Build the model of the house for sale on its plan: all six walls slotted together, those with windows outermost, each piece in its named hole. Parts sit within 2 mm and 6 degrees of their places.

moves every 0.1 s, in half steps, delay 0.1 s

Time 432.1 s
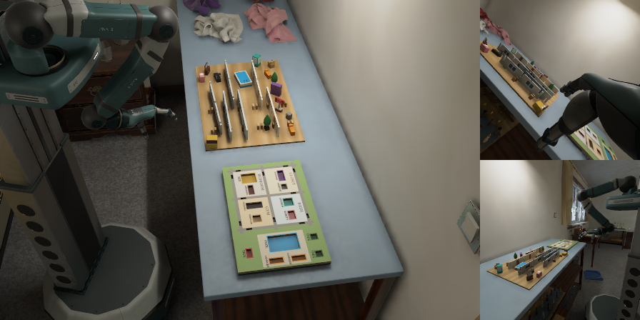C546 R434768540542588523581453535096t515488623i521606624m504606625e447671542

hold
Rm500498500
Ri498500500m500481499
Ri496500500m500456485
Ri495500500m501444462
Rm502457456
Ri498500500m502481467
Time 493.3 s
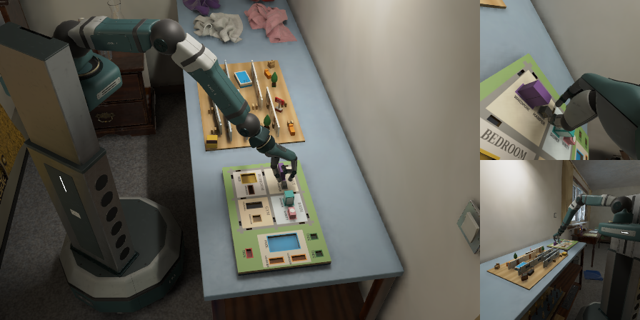C546 R541791503507594466600495507009t515529624i515564626m507542572e452678535

R498494504t500494500i500506500m500501501
R496470519504502498500t500491500i500509500
R494446537509506495500
R489444562517512492500t500495500
R483462580525518489500
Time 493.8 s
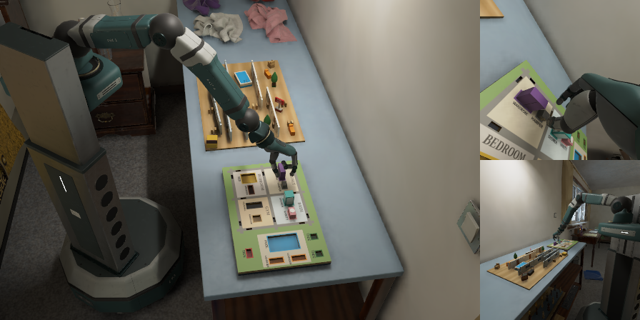C546 R541786506508595469600493505020t515522624i515572626m507543574e451672537

R483478584529520487500
R487486578531522486500
R486492572533522488500
R488496568533524488500
R487498564533522488500
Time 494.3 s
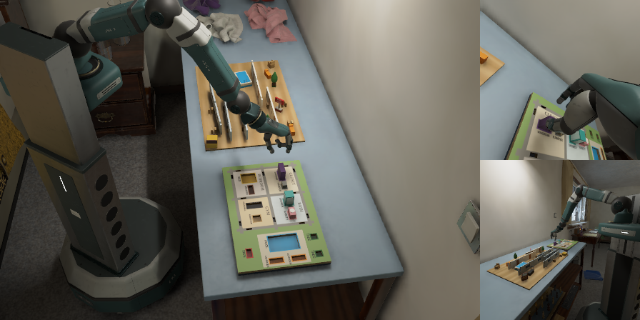C546 R537780527515598491597484485023t515520624i515573626m507543574e449662544

R489500562531522488500
R489500562533522490500
R487502562533522490500
R487502562533520490500
R487502562533520490500
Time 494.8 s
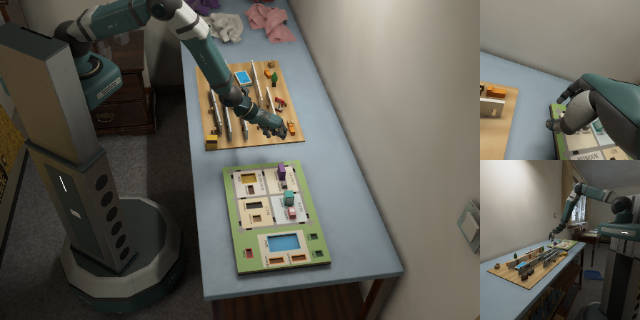C546 R534780543525596515590482461023t515520624i515573626m507543574e449660550

R487502566535518490500
R486504570535518492500
R484506576535516492500
R485506582536514494500
R484512588534510494500
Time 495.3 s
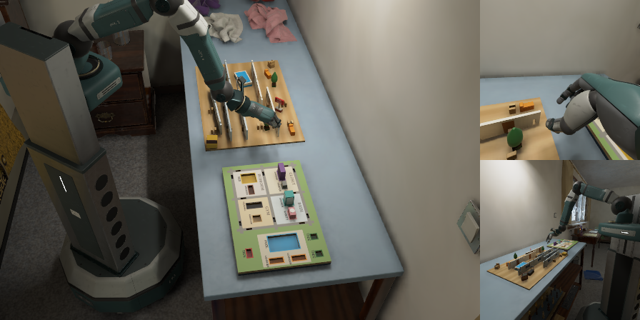C546 R531780561537585538581490442023t515520624i515573626m507543574e450660558

R484516586530508497500
R488514556518504498500
R497504525
hold
R500500502500500500500
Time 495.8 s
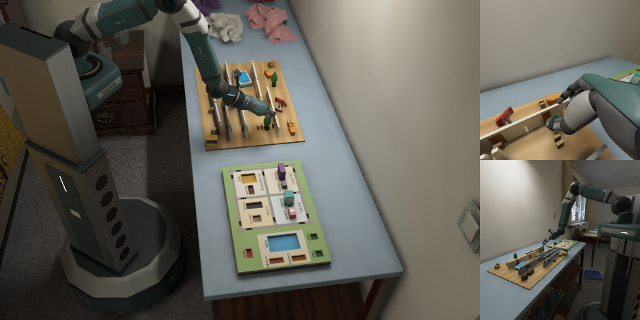C546 R528782577542575552577500437023t515520624i515573626m507543574e451663565

R500504502
R500522500
R500540500
R500546500
R500540500
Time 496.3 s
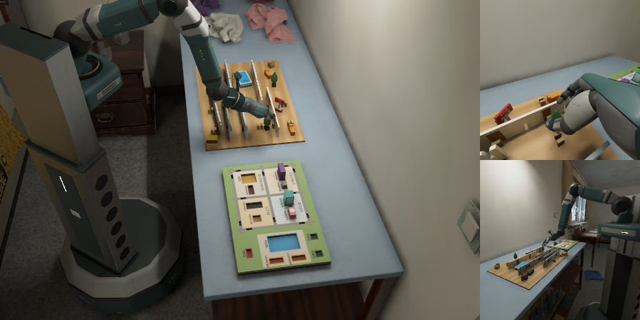C546 R529786578542575552578500437023t515520624i515573626m507543574e453666565

R500530498
R500522498
R500512500
hold
hold
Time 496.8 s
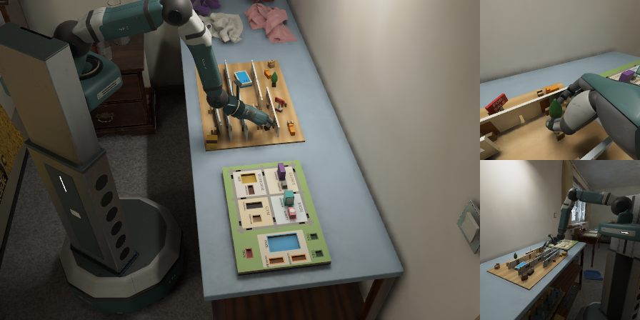C546 R529794578542575552578500437023t515520624i515573626m507543574e455673566

hold
Rt501505500i500494500
hold
Rt500505500i500494500
Rt500504500i500494499
Rt500504500i500494500
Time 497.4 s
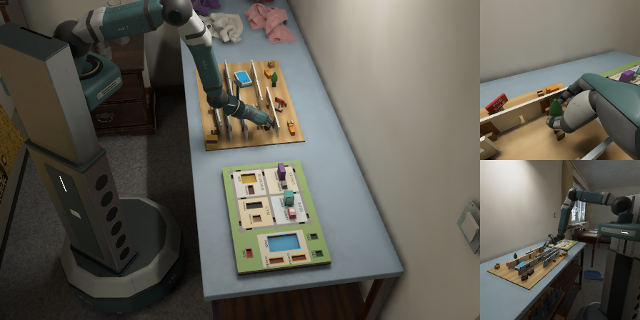C546 R529793578542575552578500437016t515525624i515568626m507543574e455673566

Ri500494500
Rt500502499i500497499
Rt500506498i501493497m500500497
R500486500
R500462498t501509498i501493498m500500497
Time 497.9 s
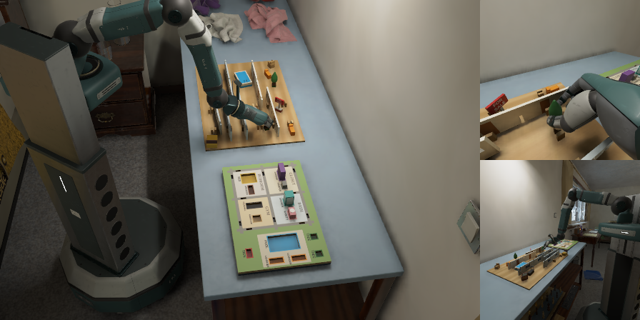C546 R529793578542575552578500437013t515526624i515564625m507543573e455673566

R496434484500502500500m500500497
R492418463500508500500m500500497
R489420435500512500500m500500497
R484436411500516500500
R482458397500520500500t500507499m500500497
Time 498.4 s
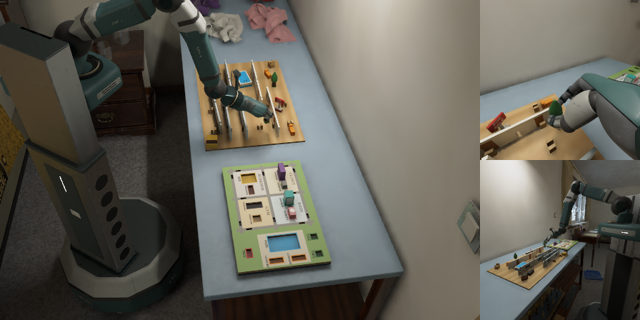C546 R527778570545574550574500433012t515527624i515564625m507544568e449659562

R482472389500522500500
R481482385500522500500
R479490386500522500500m500501498
R479494384500522500500
R479498384500522500500
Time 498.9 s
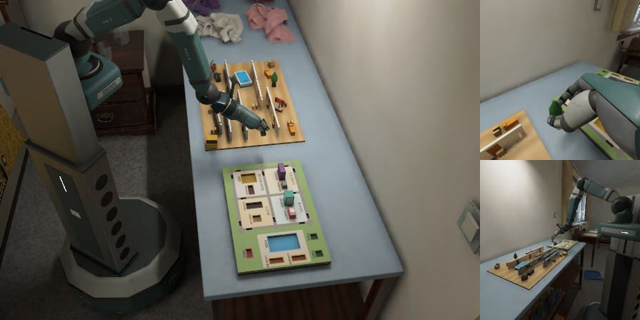C546 R523771543553574541561500421012t515527624i515564625m507544565e444652549

R479500382500522500500
R479500382500522500500
R479500382498522500500
R479500382498522500500
R479500382500522500500
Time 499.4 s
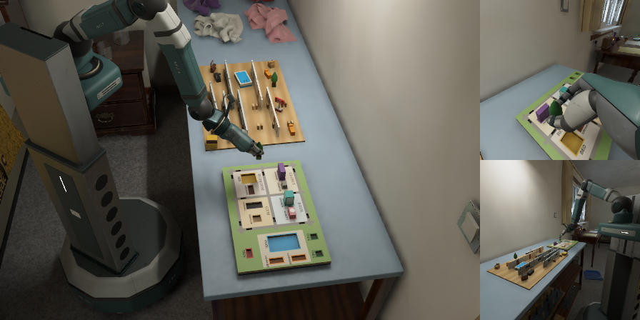C546 R518770513560574530544500410013t515527624i515564625m507545564e440652535

R479500382500522500500
R479500382500520502500
R479500382498520500500
R479500382498520500500
R477500382500518500500
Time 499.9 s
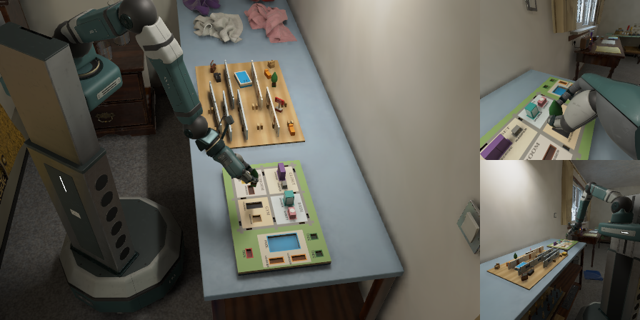C546 R513770484564575518527500404013t515527624i515564625m507545564e436655522

R479498382500518500500
R477498382500518500500
R477500382500518500500
R477500382500516500500
R479500382498516500500
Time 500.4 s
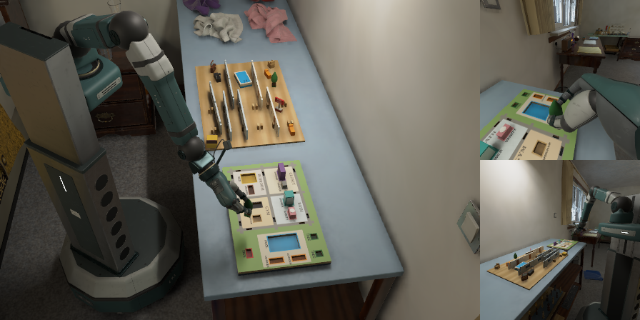C546 R508770454566575508512501401013t515527624i515564625m507545564e431660511

R479500384498514500500
R482500409500512500500
R489498453
hold
hold
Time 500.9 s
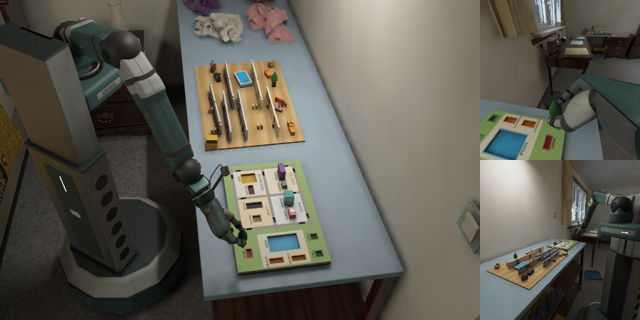C546 R504770430566575501501501400013t515527624i515564625m507545564e427668503

hold
B500500503
B500500512
B500500525
B500500540
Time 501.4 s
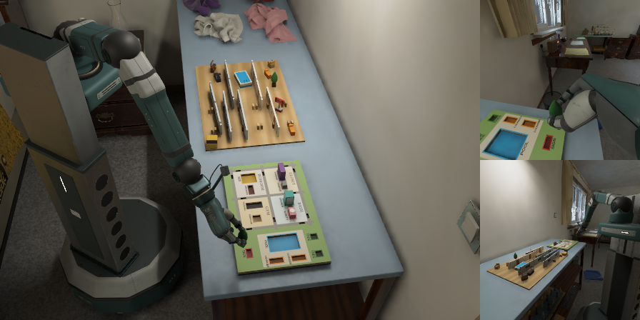C546 R505770432566575501502500400013t515527624i515564625m507545564e427668503

R500500502 B500500552
B500500562
R500500502t502508499m500500499 B500500570
R502500502 B500500577
B500500580
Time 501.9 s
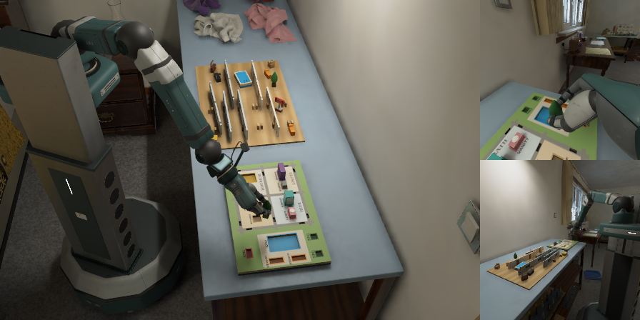C546 R522770456565575512518500402013t515527624i515564625m507545564e435668516

B500500581
B500500579
B500500576
B500500569
B500500561
